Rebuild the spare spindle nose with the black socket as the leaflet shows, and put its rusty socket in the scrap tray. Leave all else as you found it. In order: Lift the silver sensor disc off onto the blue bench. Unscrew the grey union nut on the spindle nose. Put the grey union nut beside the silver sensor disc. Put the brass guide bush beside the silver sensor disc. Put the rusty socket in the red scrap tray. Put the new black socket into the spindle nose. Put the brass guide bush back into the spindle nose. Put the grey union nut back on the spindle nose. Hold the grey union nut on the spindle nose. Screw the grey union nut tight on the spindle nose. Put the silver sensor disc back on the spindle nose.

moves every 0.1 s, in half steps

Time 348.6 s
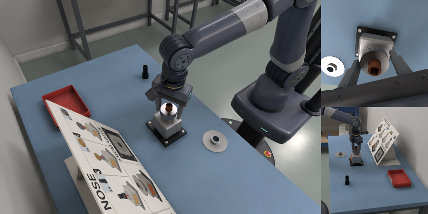C550 R512629352501600500415501553064e583537382

R499498502500606500500
R502500501500610500500
R502498501500610500500
R502498501500606500500
R501498503500606500500
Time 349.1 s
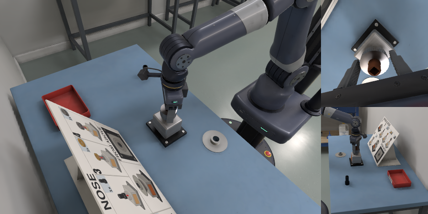C550 R512629352501600500500500600064e583537382

R502500501500608500500
R500500500500610500500
R500500500500608500500
R501498503500608500500
R501498503500610500500
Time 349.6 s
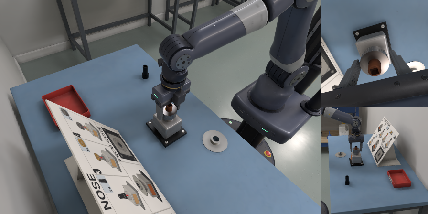C550 R512629352501600500585499553064e583537382

R502498501500610500500
R502500501500608500500
R502500501499606502500
R500498500499600502500
R500498500500562500500
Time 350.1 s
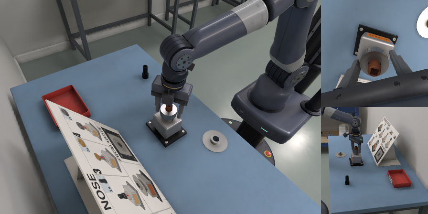C550 R512629352500600500590500457064e584537382

R501500503500522500500
R501500503
R502498501500500500478
hold
hold
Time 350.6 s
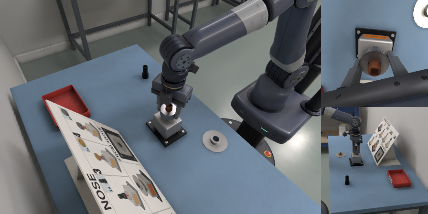C550 R512629352501600500586500448054e583537382

hold
R502498501500492500500
R502498501500454500500
R502498501500414500500
R502498501500396500500
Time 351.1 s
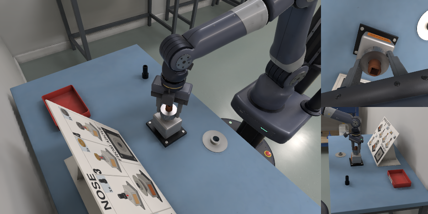C550 R512629352500600500598500479054e583537382

R502498501500392500500
R502498501500392500500
R502498501500392500500
R502498501500390500500
R502498501500390500500
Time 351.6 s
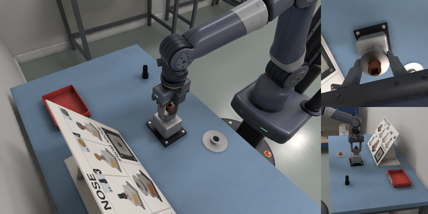C550 R512629352500600500569500572054e583537382

R502498501500392500500
R502498501500390500500
R502498501500390500500
R502498501500392500500
R502498501500392500500
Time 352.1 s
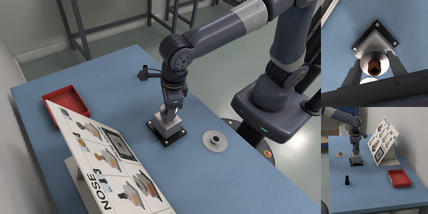C550 R512629352501600500476500597054e583537382

R502498501500390500500
R502498501500392500500
R501498503500392500500
R501498503500392500500
R501498503500390500500
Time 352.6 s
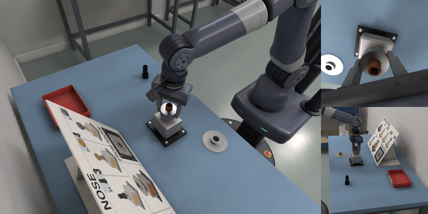C550 R512629352501600500405501530054e583537382

R501496503500392500500
R501496503500390500500
R501496503500390500500
R501494503500392500500
R501494503500392500500
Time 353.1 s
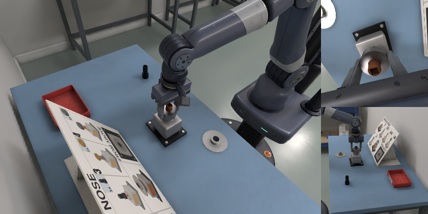C550 R512629352501600500424501435054e583537382

R502494501500400500500
R502496501500438500500
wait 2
R501498503500500500500
hold
R502496501
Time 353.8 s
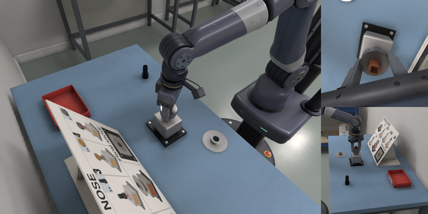C550 R512628352501600501463501407054e583537382

R502486501
R502472501
R502456501
R500446500
R503448499
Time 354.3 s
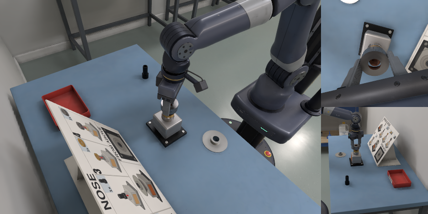C550 R512620352501600501463501407054e586535383

R508456493
R521470479500504500500
R533482460500508500500
R549492441500508500500
R562500425498510499500
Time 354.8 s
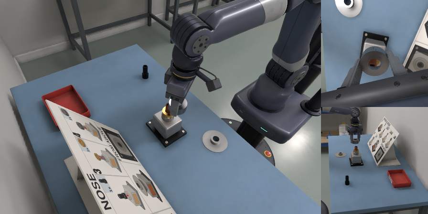C550 R519613343501600501459501409054e591533381

R565508419498510499500
R563520423500510500500
R555538431500510500500
R548556443498510499500
R535576456498510499500
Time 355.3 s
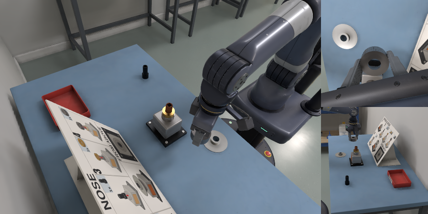C550 R534622324501600501450501413054e595534374

R525592469500510500500
R516598483500510500500
R508592493498510499500
R503576499498510499500
R502556501500510500500
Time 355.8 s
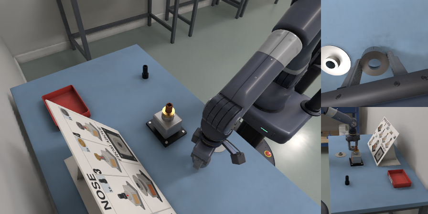C550 R538647319502600501442502419054e589540366

R501534503
R501524503499502502512
hold
R501502503500500500500
hold
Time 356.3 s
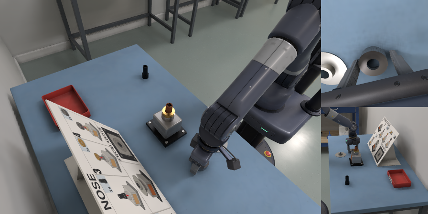C550 R538652319501600501440501420066e587541364

hold
hold
R500488500500514500500
R500474500500528500500
R501450503500532500500
R500430504500532500500
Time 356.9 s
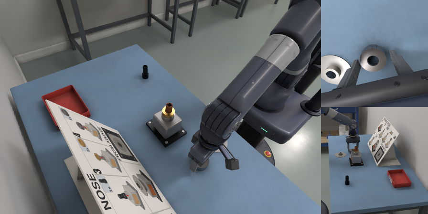C550 R538647319501600501428501431066e589540366

R497412507500532500500
R492402514500532500500
R482404525500532500500
R475416535500532500497
R465430548500534500500
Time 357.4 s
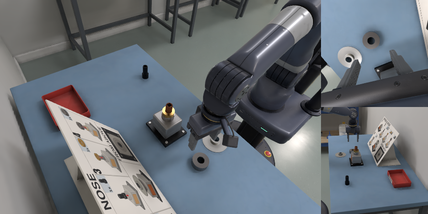C550 R534623323501600500410501456063e595534374

R456448559500532500500
R445466569500532500500
R440482576500532500496
R438492580502532501500
R444498576502532501500
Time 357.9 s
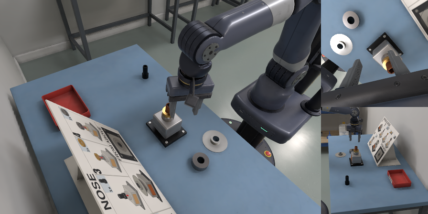C550 R519614342501600500401501485059e591533381

R455504561500532500500
R468510543500532500500
R483522523502532501500
R493532510502532501500
R499544502500532500500
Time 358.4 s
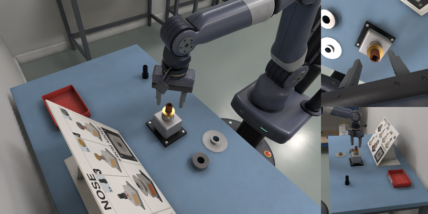C550 R512619352501600500401501516059e586535383

R502548501500528500500
R502540501500516500500
R502526501
R500514500
hold
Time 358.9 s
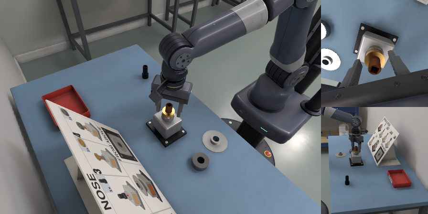C550 R512628352501600500404501529059e583537382

hold
R501498503500500500470
hold
hold
R502498501
